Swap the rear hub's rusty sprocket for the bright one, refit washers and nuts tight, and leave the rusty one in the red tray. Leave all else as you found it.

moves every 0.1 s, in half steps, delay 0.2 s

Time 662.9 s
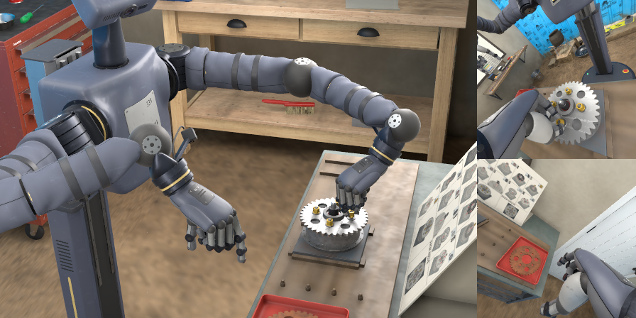C528 R484680502500600500591500458056t515499625i515595626m506544574r490540565l478539559e387650485 L555713581499600499599501516001t515464624i516441625m507456567r490460559l479459554e531660640

L500498500501536497500
Lt500486495m500499497r499499498l500499498
hold
hold
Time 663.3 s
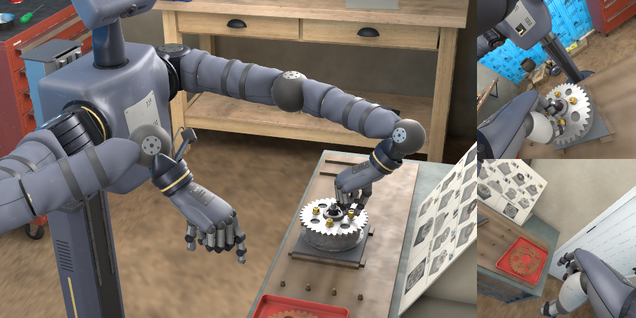C528 R484680502500600500591500458056t515499625i515595626m506544574r490540565l478539559e387650485 L555713581499600499599501486001t515465624i516442625m507455563r490458556l478458551e525660628

L501496502t500490497i501510497r500499500
L501494502502496499500t500497499i500503499m500500501r500500501
L501494502502476499500t500501500i500499500l500500501e515488531
L500496500500450500500t500503500i500498500
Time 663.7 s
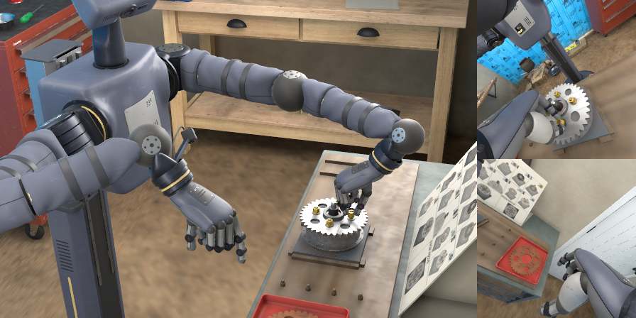C528 R484680502500600500591500458056t515499625i515595626m506544574r490540565l478539559e387650485 L555713581500600500599500487002t515465624i516441626m507455563r490458556l478458551e525660628

L501498502500426500500t500504500i500497500
L501500502499408498500t500504500i499496500e542496625
L501498502497398499500
L500498500498396501500
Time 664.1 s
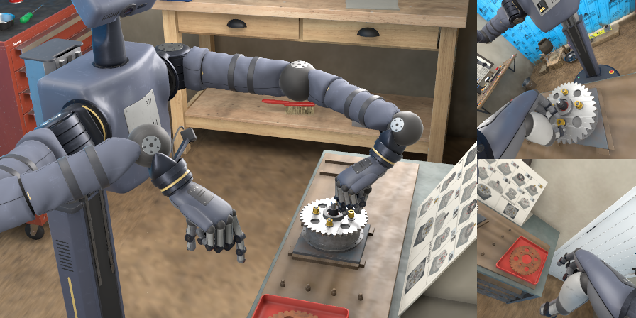C528 R484681502500600500591500458056t515499625i515595626m506544574r490540565l478539559e387649485 L556713581501600501589499545009t515469624i515437626m507455564r490458557l478458552e533659647

Re500498500 L500498500498398501500t500501500m500500502r500501502l500500501e509484613
L497498499497398499500m500502506r500500503l501503503
L497498499497402499500m500501505r500501504l501501503e495458580
L497498499496408500500l501502505e491442556
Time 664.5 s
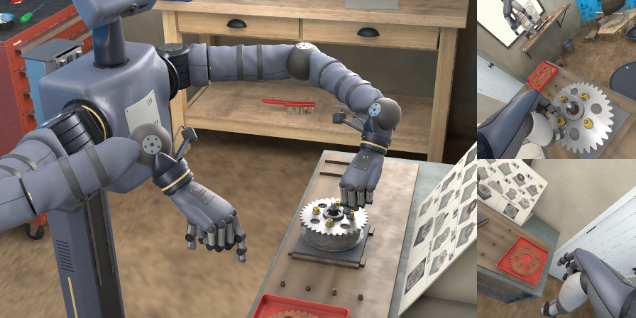C528 R484680502500600500591500458056t515499625i515595626m506544574r490540565l478539559e387649485 L556713581500600502542498591010t515470624i515435626m507455566r490459559l478459553e535655671

L500498500496418500500m500501504r500502504e488422527
L498498501497430499500l500501504
L499498498500446500500m499501504r500501503l500500502
L499500498500462500500l500500502
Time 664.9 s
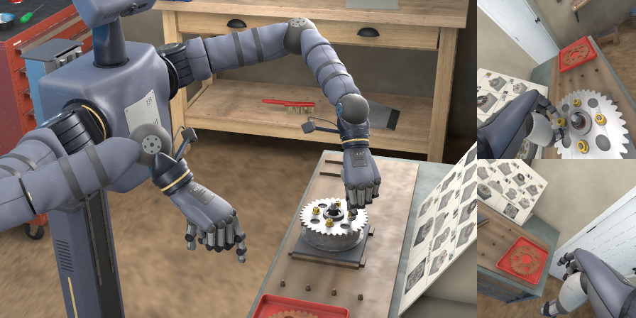C528 R484680502500600500591500458056t515499625i515595626m506544574r490540565l478539559e387649485 L555712581500600500476500597009t515470624i515435626m507457572r490461564l478461558e533640678

L500500500498478501500r500499502e496482495
L501500502498490501500m500499501
Lm500499501
hold
